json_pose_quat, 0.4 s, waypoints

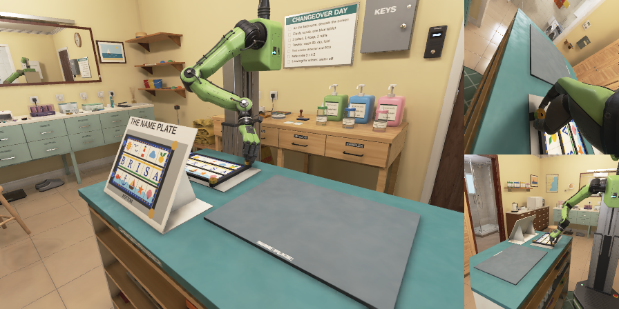R 296 -444 36, -10 -19 -98, 88 -48 0, 11, tips 15 29 124, 16 65 125, 7 44 68, -10 41 60. Base. Camera 870 -1152 367, -65 69 -32, 74 67 -3
{"arm": {"position": [0.296, -0.444, 0.036], "rotation": [0.057, 0.855, 0.506, -0.093], "gripper": 0.011, "thumb": [0.015, 0.029, 0.124], "index": [0.016, 0.065, 0.125], "middle": [0.007, 0.044, 0.068], "ring": [-0.010, 0.041, 0.060]}, "base": [0.000, 0.000, 0.000]}

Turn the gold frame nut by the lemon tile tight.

{"arm": {"position": [0.294, -0.447, 0.038], "rotation": [0.000, 0.996, 0.079, -0.047], "gripper": 0.000, "thumb": [0.016, 0.039, 0.122], "index": [0.016, 0.055, 0.122], "middle": [0.007, 0.044, 0.063], "ring": [-0.010, 0.042, 0.057]}}
